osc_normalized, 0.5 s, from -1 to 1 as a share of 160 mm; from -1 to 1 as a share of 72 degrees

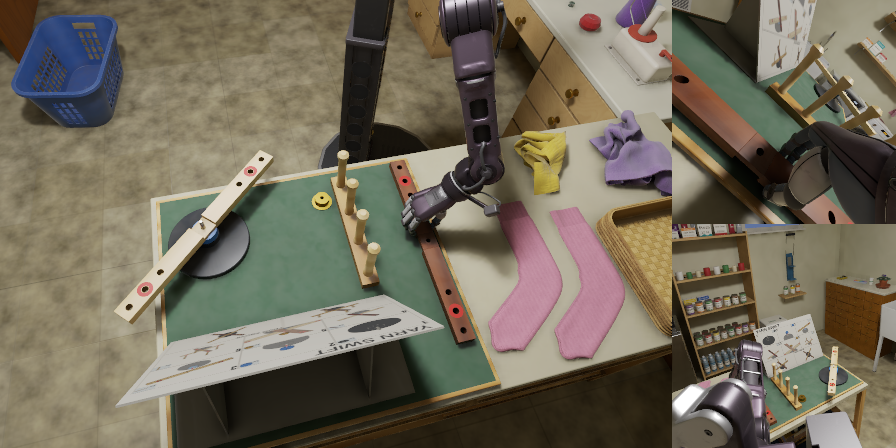R 102 -649 870, 0 0 -100, -89 -46 0, 30, tips 13 15 105, 18 58 106, 3 58 105, -10 58 102, -24 55 91. Base. Camera -26 -1155 1678, -6 51 -86, 98 19 4

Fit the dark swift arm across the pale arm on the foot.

[-0.134, 0.290, 0.503, 0.000, 0.000, 0.000, 0.61, 0.000, 0.000, 0.000, 0.000, 0.000, 0.000, 0.000, 0.000, 0.000, 0.000, 0.000, 0.000, 0.000, 0.000, 0.000, 0.000, 0.000, 0.000]
